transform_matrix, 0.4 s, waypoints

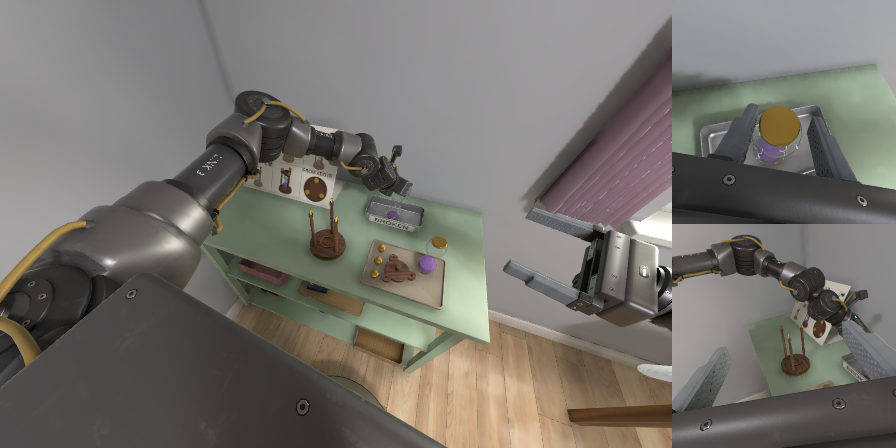R 426 -134 1184, 25 97 -7, 97 -24 8, 110. L 759 99 961, 73 -24 -64, -33 -94 -1, 50. Camera 120 34 1451, 59 29 -75, 44 -90 0
right matrix: -0.063 0.966 0.249 0.426 0.088 -0.243 0.966 -0.134 0.994 0.083 -0.070 1.184; gripper: 0.110
left matrix: 0.602 -0.327 0.728 0.759 -0.218 -0.945 -0.244 0.099 0.768 -0.012 -0.641 0.961; gripper: 0.050

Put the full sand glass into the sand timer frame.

right matrix: -0.063 0.967 0.249 0.426 0.088 -0.243 0.966 -0.134 0.994 0.083 -0.070 1.184
left matrix: 0.602 -0.331 0.727 0.758 -0.220 -0.944 -0.247 0.098 0.768 -0.012 -0.641 0.971; gripper: 0.055
